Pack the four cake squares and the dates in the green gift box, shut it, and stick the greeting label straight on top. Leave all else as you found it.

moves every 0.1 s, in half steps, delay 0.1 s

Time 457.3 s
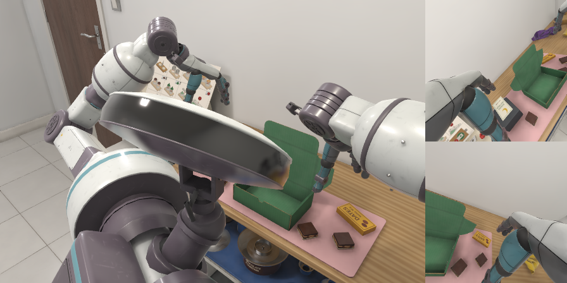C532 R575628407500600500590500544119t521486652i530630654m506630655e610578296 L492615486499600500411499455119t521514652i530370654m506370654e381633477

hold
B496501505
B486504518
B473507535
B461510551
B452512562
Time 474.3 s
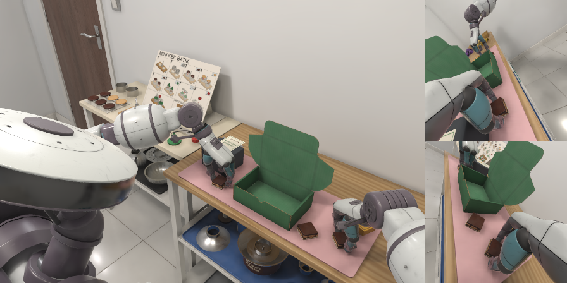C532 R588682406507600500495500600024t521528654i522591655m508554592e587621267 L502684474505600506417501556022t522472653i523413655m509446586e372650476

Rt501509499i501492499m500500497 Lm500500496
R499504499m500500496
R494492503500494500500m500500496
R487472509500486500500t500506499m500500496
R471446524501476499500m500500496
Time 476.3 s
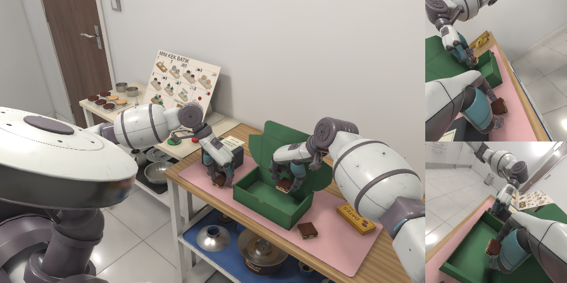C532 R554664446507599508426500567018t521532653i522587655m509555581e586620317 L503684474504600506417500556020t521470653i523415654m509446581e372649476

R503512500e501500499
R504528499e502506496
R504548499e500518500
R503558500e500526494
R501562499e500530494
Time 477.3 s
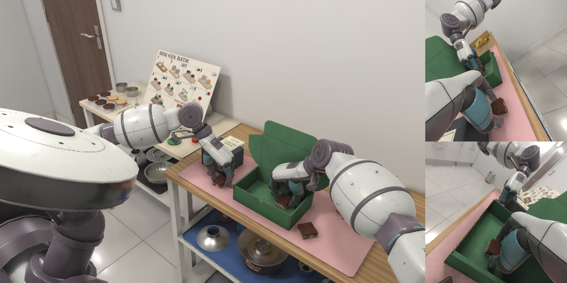C532 R555681446507599508426500567018t521532653i522587655m509555581e586627317 L503684474504600506417501556020t521470653i523415654m509446581e372649476

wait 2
Rt500503499i500497499
Rt500499500i500499500 Lt501495499i500505499m500499500
Ri500501500
Ri500501500
Rt500499500i500501500
Ri500501500
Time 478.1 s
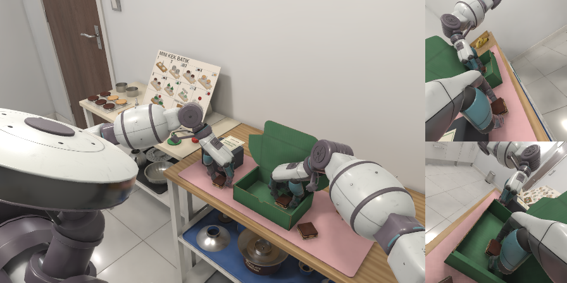C532 R555681446507599508426500567021t521531653i522589655m509555581e586627317 L503684474504600506417501556020t522469653i523415654m509445581e372649476

Rt500494500i499505500m500500501
Rt500494500m500499506
Ri499502500m500499509
Ri500499500m500500508
R500494500m500500505 L501488499
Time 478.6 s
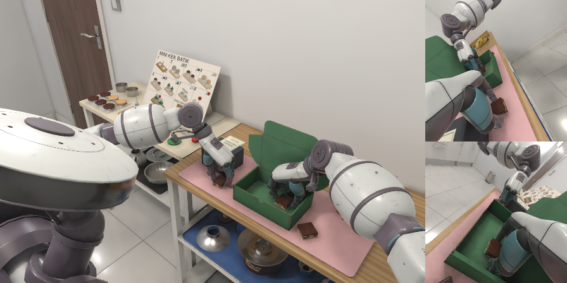C532 R555681446507599508426500567028t521524653i522593655m509554589e586627317 L503684474504600506417501556019t522469653i523415654m509445581e372649476

R500484500 L506468495
R497462497501496499500m500500502 L516442488503502500500
R495440491503488497500 L532420479503504500500
R494426481506478495500e503472492 L552410471503506500500e566468515
R494428470506470495500e503472486 L569420466501510499500e586472513
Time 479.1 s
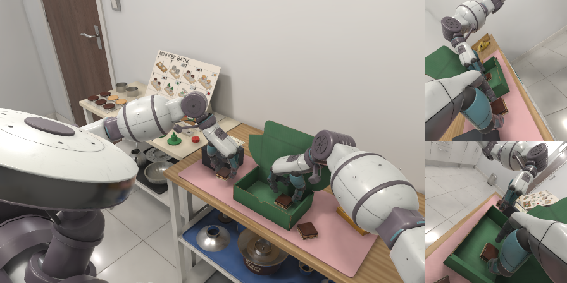C532 R554672445508599510422500563028t521524653i522592655m509554592e586624316 L507671471505600507418500558019t522469653i523415654m509445581e377646478

R500434459504464496500m500500501e503478483 L585438462503510497500e596478509
R508448452501462499500e503488483 L596458460503510497500e603484503
R516464447499462501500e502494485 L599480460504510499500e602488498
R523474446497462503500 L599506463501510499500
R528488444496462501500 L583524472501508499500
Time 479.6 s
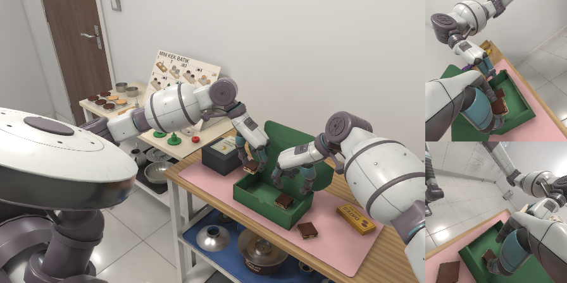C532 R556657432506599516405500531028t521524653i522592655m509554593e588620310 L534660461507599508425500566019t522469653i523415654m509445581e407641479

R529498443496462501500 L557536485499504499500
R529512443497462503500e502512485 L530528494499502499500
R529524449499462501500e502510487
R524538458497462500500 L501502499
R520552468494462500500
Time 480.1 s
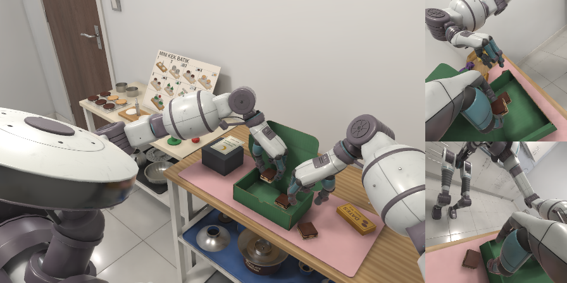C532 R563660418499599517400500497028t521524653i522592655m509554593e588623306 L542665458507599508426500568019t522469653i523415654m509445581e415644477

R515552481494468500500
R507544490496478498500
R502526496496488498500
R500512497499494499500
hold
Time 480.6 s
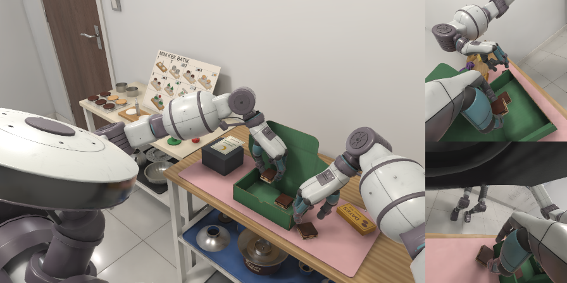C532 R565669415497599514402500479028t521524653i522592655m509554593e588627309 L542665458507599508426500568019t522469653i523415654m509445581e415644477

hold
hold
R501508501t501497500i500502500 L499512501
R504518502t501494500i500505500e500500503 L499528501
R504532502500498500500t500495500e500504503 L499550501
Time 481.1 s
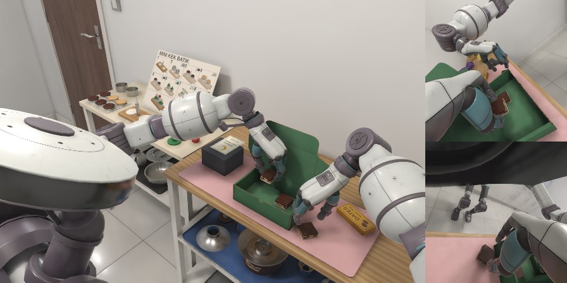C532 R565671415497599514402500479030t521523653i522594655m509554593e588627309 L542667458507599508426500568019t522469653i523415654m509445581e415644477

R504540502 L500564503500502500500
R501544501 L499566501
R501538501 L501554501e490520495
R500528500 L500536500
R499516499 L500518500
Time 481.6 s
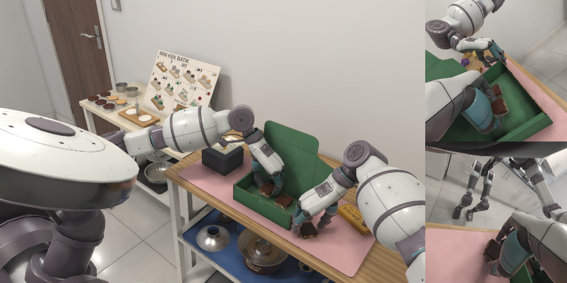C532 R566681415497599514403500478036t521519653i522597655m509554593e587631309 L542682459507599508427500568019t522469653i523415654m509445581e413651476

hold
R500502500 L500502500
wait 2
Rt500504500i500498500 Lt500497500i500504500
Rt500507500i500495500 Lt500499500i500501500
Ri500495500 Lt500501500i500499500
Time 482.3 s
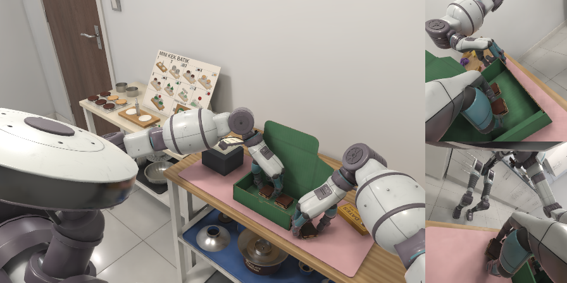C532 R566682415497599514403500478032t521522653i522595655m509554593e587632309 L542683459508599508427500568020t521470653i522415655m509445581e412652475

Rt500505500i500494500
Rt500504500i501494500 Lt500501500i500499500
Ri501494500 Li500499500
Rt500504500i500497500 Lt500503500i499497500
Rt500502499i500496499m500500499
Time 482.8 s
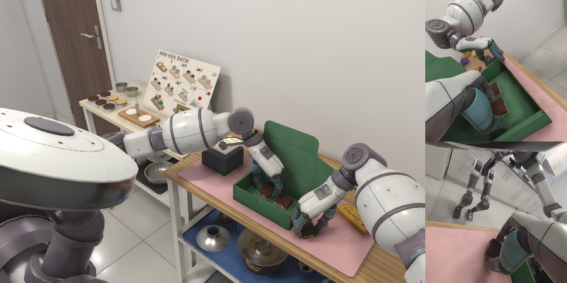C532 R566682415497599514403500478024t521527654i522589655m509554593e587632309 L542683459508599508427500568024t521472653i522412655m509445581e412652475

Rt501505499i501493499m500500497
Rt500505499m500499496 Li500499500
Rt500506499m500500496
Rt500506499i500494499m500500496
R501498499m500500496 L500498500
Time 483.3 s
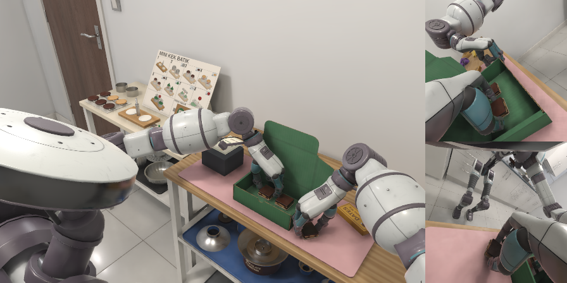C532 R566682415497599514402500478021t521529653i522588655m509554588e587632309 L542683459508599508427500568026t521474653i522410655m509445581e412652475

R503482494499506501500t501506499i501494499m500500496 L500490500
R505460490499516501500 L499474499m500501503
R506436486500526500500m500500497e507474463 L494448500500498500500t500501500i500499500m500501506
R503420486501534501500e509462456 L487426501m500500507
R493418498501538501500m500501498 L476408503m500500507
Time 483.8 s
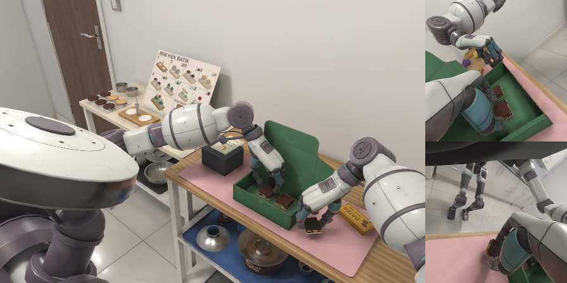C532 R567670413499599514400499495020t522530653i523587655m509554582e588626303 L541673459508599508426500568027t521474653i522409655m509446587e412647476

R481428512499538501500 L466406507500498503500t500501500m500500505
R471438527499538501500 L461404520e480450513
R463446540500540500500 L456410529m500500502e474450513
R454458548500540500500 L454414542500498500500
R447468555501538501500e498474521 L457420554
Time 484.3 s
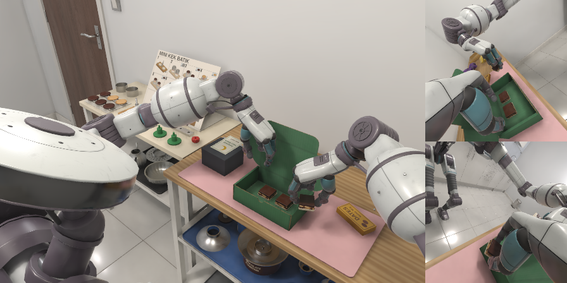C532 R559654420504599512405500531020t522530653i523586655m509555581e589619302 L530649465507599508425500566028t521475653i522409655m509446592e406636480

R445492562503538500500e498480521 L463430569
R445512562503538500500e496488528 L471440581
R454538553501538499500 L482458590
R466548543503536500500 L498474595499500501500
R476548525503528500500 L522504586497502503500
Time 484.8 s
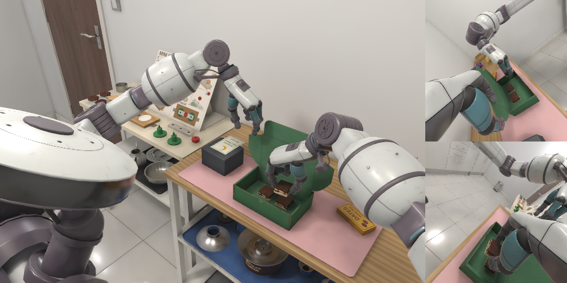C532 R547658435508599510421500561020t522530653i523586655m509555581e588617308 L524635486507599507425501566028t521475653i522409655m509446592e406628481

R490536512503518500500 L547530574497502503500
R497520506503510500500 L565558552496502504500e573502487
L575570531496502504500e574506483
R500502500 L579578514498500504500
L578578504498500504500
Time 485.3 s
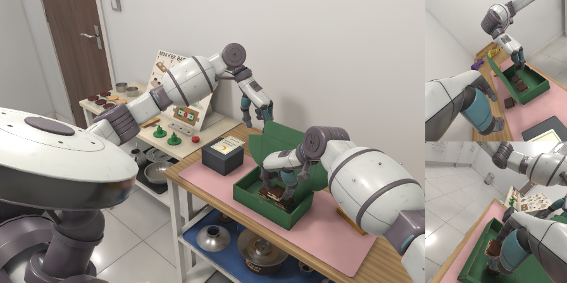C532 R546663436509599510427500568020t522530653i523586655m509555581e588618308 L539649499504600501426502568028t521475653i522409655m509446592e425629477

L575580496498500504500
L571578491498500504500
L554562491
L536540491501500501500
L516518494
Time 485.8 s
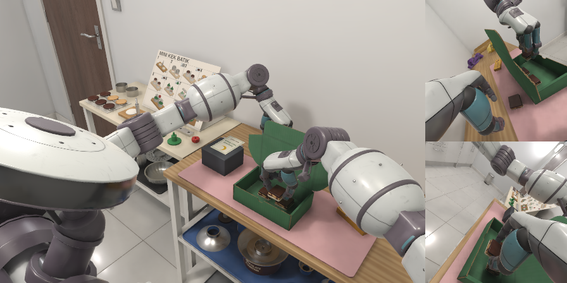C532 R546663436509599510427500568020t522530653i523586655m509555581e588618308 L554665497500600499427501568028t521475653i522409655m509446592e441633470

L504506496
hold
L501502499
hold
hold
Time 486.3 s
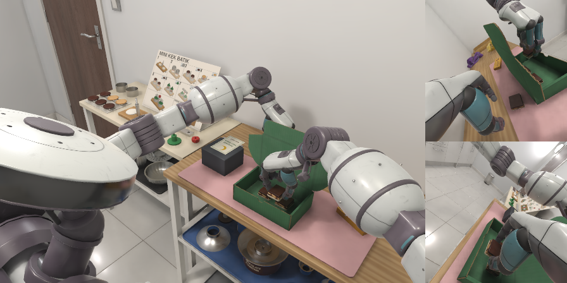C532 R546663436509599510427500568020t522530653i523586655m509555581e588618307 L555666497501600500427501568028t521475653i522409655m509446592e441633470

hold
L501500499
hold
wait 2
R499514499e500498500
R499530499500498500500
